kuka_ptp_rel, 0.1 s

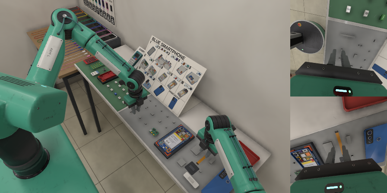R joints 83 34 -88 93 84 -89 65, 620 -151 39, -1 0 -100, -10 -100 0, 23. L joints -55 142 41 118 105 -57 -26, 503 219 65, -1 0 -100, 100 2 -1, 17. Torso joints 603. Base. Camera 138 -329 839, 43 55 -71, 80 -61 1

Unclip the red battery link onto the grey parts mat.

R: PTP_REL {A1 0.07, A2 -0.49, A3 0.38, A4 0.16, A5 0.04, A6 -0.42, A7 4.57}
